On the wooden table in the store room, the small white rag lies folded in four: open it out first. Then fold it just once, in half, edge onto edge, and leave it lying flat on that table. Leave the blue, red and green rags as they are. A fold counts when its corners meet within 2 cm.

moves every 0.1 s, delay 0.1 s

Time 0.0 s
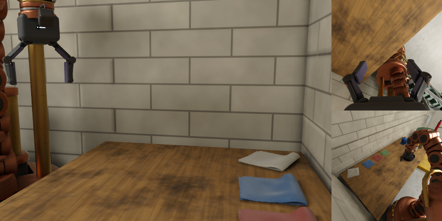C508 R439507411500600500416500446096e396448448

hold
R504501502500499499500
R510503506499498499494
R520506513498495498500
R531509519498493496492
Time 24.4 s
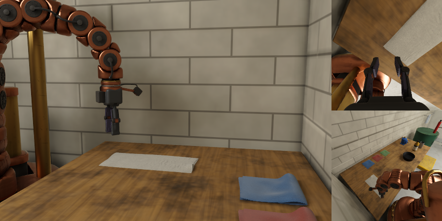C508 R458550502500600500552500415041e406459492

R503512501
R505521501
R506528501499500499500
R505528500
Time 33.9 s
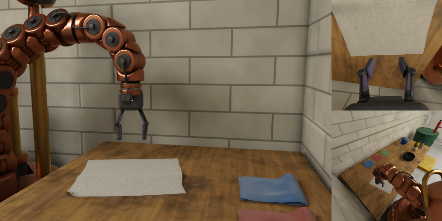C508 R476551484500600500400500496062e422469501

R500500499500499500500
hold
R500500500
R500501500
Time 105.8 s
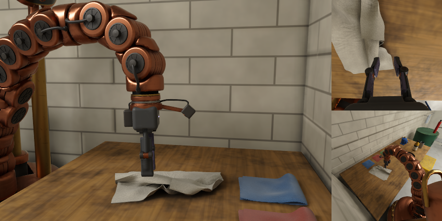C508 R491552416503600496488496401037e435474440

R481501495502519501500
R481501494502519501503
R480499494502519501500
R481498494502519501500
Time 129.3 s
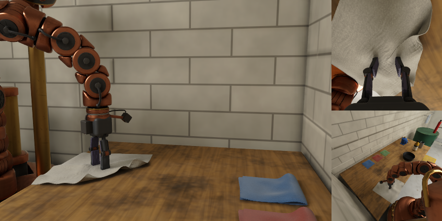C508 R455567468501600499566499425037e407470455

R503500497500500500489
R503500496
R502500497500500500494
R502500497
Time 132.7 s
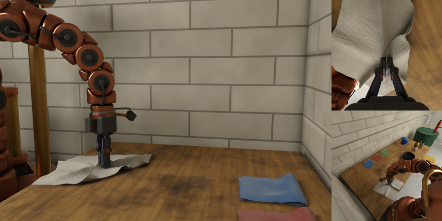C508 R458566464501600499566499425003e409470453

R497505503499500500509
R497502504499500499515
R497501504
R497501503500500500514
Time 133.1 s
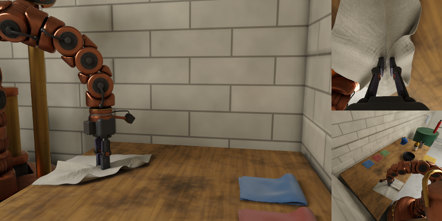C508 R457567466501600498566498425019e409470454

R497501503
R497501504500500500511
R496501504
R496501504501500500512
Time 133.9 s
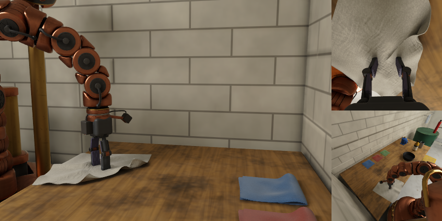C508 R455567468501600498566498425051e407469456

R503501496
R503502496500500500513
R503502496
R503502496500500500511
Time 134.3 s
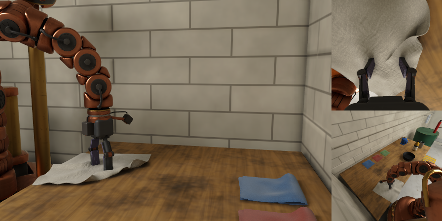C508 R456568467501600498566498425067e408470455

R503502497
R503502497
hold
hold
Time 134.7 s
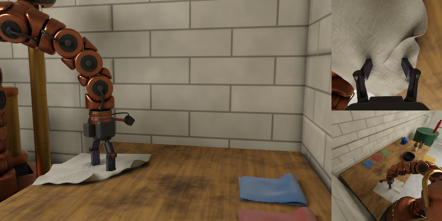C508 R457568466501600499566498425074e409470454

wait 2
R500500500501500501500
R500499499503500502490
R502498497502500502500
R504497496501500501479
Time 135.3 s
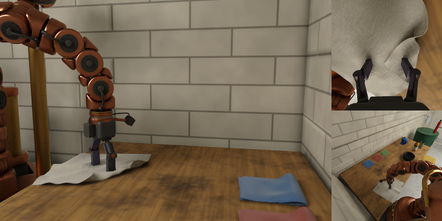C508 R457568465499600501566501425072e410471452

R505498496
R504498495500500500483
R503499496
R503499496500500500490
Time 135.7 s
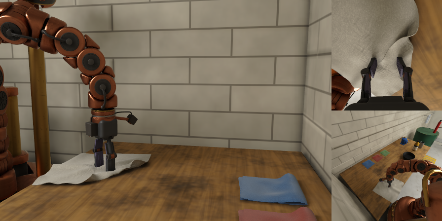C508 R459567463499600501566501425045e411471451

R503499496
R502499497500500500490
R502500497
R502500497500500500490
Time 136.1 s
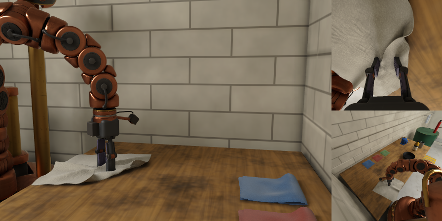C508 R460567462499600501566501425032e412471450

R502500498
R502499498
hold
hold
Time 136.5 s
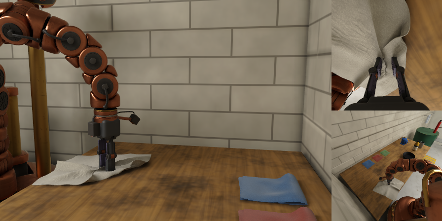C508 R461566461499600501566502425025e412472450

hold
R500500500
R500500500501500501500
R501499499
R501498498502500501500
R501497499502500501500
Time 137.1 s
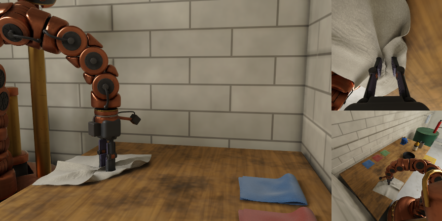C508 R461566461498600502566503425025e413472449

R501498499501500501500
R501499500500500501503
hold
hold
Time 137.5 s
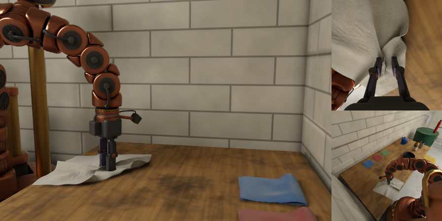C508 R462566461496600504566505425026e414472448

hold
hold
hold
R500499500503500502500
R500498500505500504500
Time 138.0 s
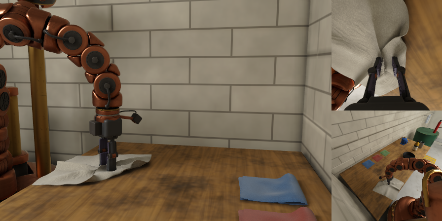C508 R462565461495600505566507425028e414473447

R500497500505500505500
R500497500505500504500
R500498499503500503500
hold
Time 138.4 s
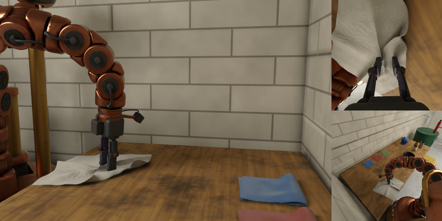C508 R462564460490599512565516426028e416474444

hold
hold
R500498500
R499496501500500500510
R498496502
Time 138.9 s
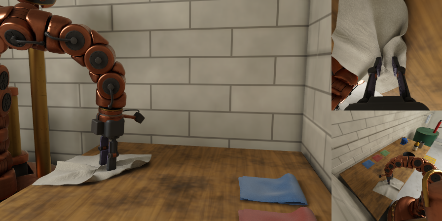C508 R462564460489599512565516426028e416474444

R497498504500500500520
R496499505e497502498
R496500504e496502498
R498500502
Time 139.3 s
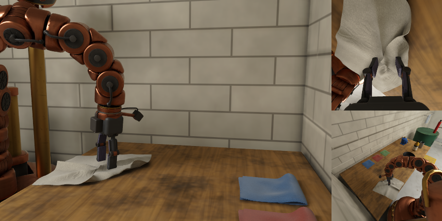C508 R460563462489599512565516426048e415474444

hold
hold
hold
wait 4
R497500496497500497500
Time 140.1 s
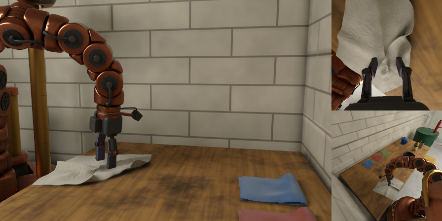C508 R460563463489599512565516426048e415474444

R494500494493500494500
R494501496492500492500
R496504499493500494500
R499507499496500496500
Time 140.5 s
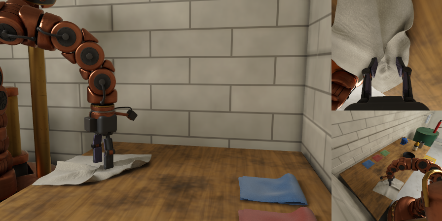C508 R458564461499600502566502425048e409471449

R500508500
R500507500
R500505500
hold
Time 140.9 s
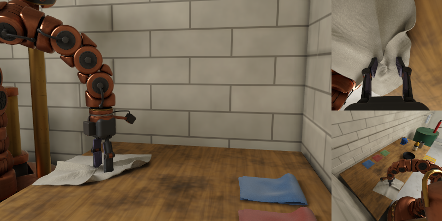C508 R458567461500600500566500425048e409471449

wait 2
R500500499500500500492
R501499498500500500490
R502497498500500500490
R502495498500500500490
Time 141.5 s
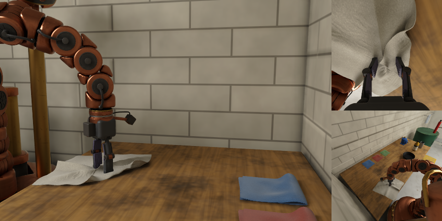C508 R458566460500600501566500425040e409471449

R501494499500500500490
R500494500500500500482
R500495500
R500495500
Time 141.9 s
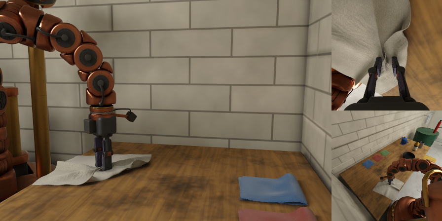C508 R459564460500600501566501425019e409470449

hold
hold
hold
R499500500500500500492
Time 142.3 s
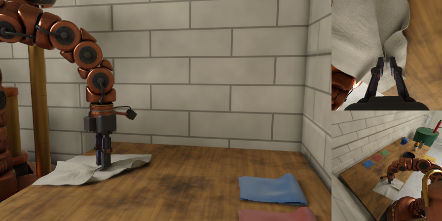C508 R459563460500600501566501425017e408470449

R499501500500500500483
hold
hold
hold
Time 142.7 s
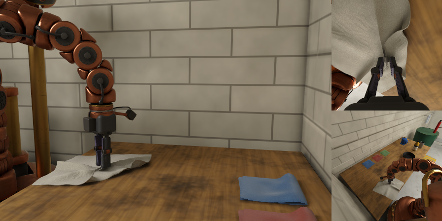C508 R459563460500600501566501425015e408470449

hold
hold
hold
hold
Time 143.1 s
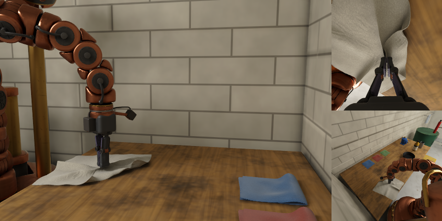C508 R459563460500600501566501425002e408470449

hold
R501500500
R501499499
R502495498
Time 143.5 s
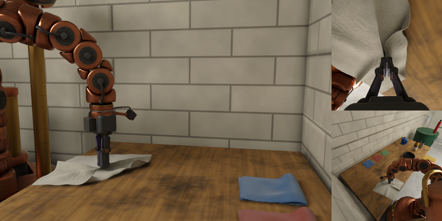C508 R459563460500600501566501425002e408470449

R502492497
R501494498
hold
hold
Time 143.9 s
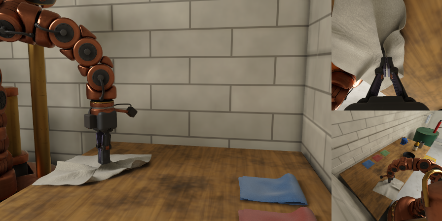C508 R459561459500600501566501425002e408470449

hold
R507495492
R515490483
R524488472
R530491466
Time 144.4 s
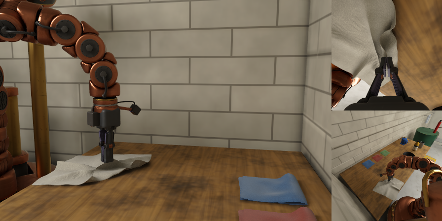C508 R465558453499600501566501425002e412470446

R534497461
R535504461
R534511461
R532516462
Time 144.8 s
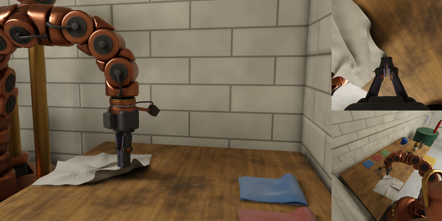C508 R479558437499600502566502425002e424475441

R533516461
R534513462
R532508465
R529505467
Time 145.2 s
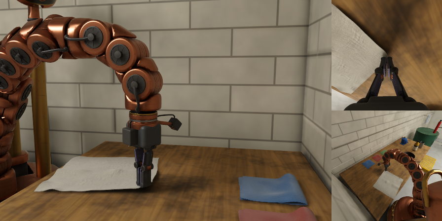C508 R493564421499600502566502425002e440484438

R525504471e533523504
R522504475e531524505
R516503482
R509502491
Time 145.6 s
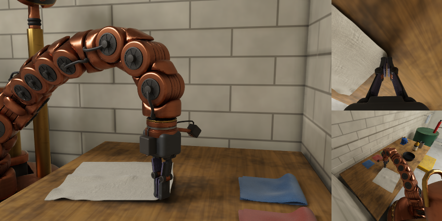C508 R502565410500600501566501425002e452493440

hold
hold
R499500500
hold
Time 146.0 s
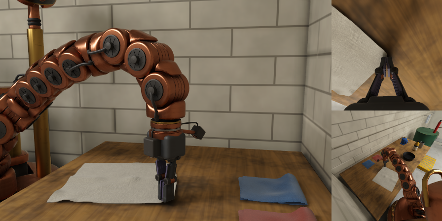C508 R502565410500600501566500425002e453494440

hold
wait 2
R500494509500509500500
R500488521500519500500
R501486535500528500500
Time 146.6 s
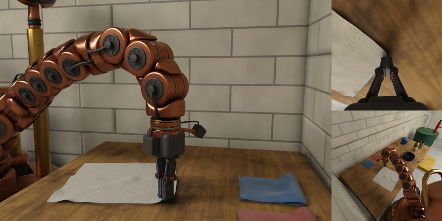C508 R502563414500600500555500417002e452492442

R502489543500535501500e492489525
R502493548500538500500e492492525
R502498549500539500500
R502499549500539500500
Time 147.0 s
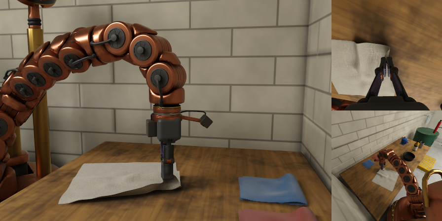C508 R503560433500600500506500400002e448487451

R502501549501540501500
R502499549501540500500
R501499550501539500500
R501500550501536500500
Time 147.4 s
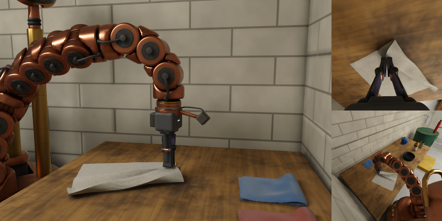C508 R504560454500600500452500412002e447485460

R502501547501532500500
R501501540501522500500
R501501531500512500500
R500500518e501502511
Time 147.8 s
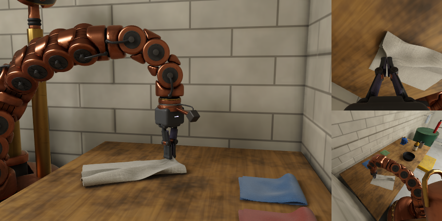C508 R505560471500600500426500433002e448484469

hold
R500500500501500500500
hold
hold
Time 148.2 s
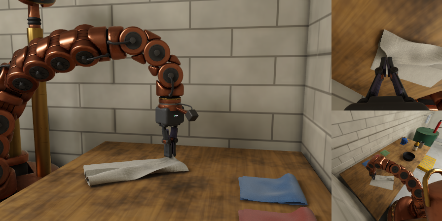C508 R505560473500600500425500434002e448485469

hold
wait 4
R500500504500498500500
R500501508500495500500
R500501511500493500500
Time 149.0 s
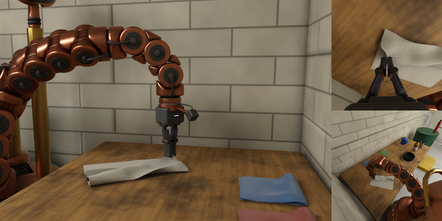C508 R505561474500600500427500431002e448484470

R500502512500491500500
R500502514500490500500
R500503515501490500500
R500504514501491500500
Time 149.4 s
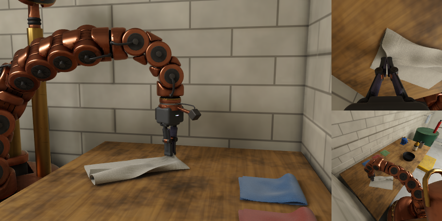C508 R505561480500600500438500422002e448484473

R500504513500492500500
R500505513500492500500
R500506512500492500500
R500506511500493500500
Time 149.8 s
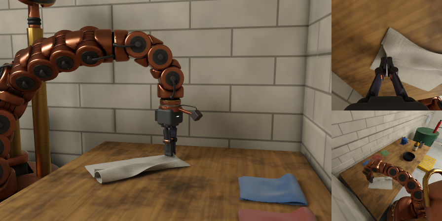C508 R505564485499600500447500415002e449485476

R499505509500494500500
R499503505
hold
R500500500
